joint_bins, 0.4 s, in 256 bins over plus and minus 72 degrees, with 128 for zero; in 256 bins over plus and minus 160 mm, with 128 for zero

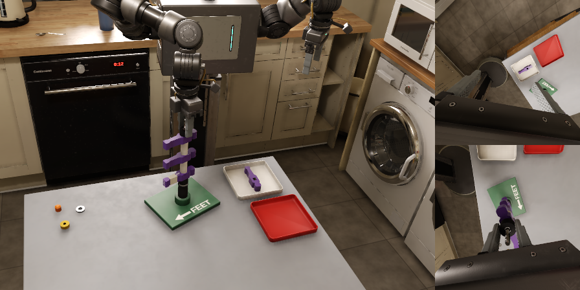R joints 124 16 -121 94 -67 31 -124, 549 -158 301, 0 0 -100, 94 34 0, 30. L joints 154 37 -124 122 -72 45 -141, 401 279 428, 0 0 -100, 78 -63 0, 110. Torso joints 717. Camera 1638 -355 1050, -78 22 -58, 22 97 7

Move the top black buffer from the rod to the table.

131 128 129 128 126 130 128 0 129 128 128 129 128 128 129 255 128
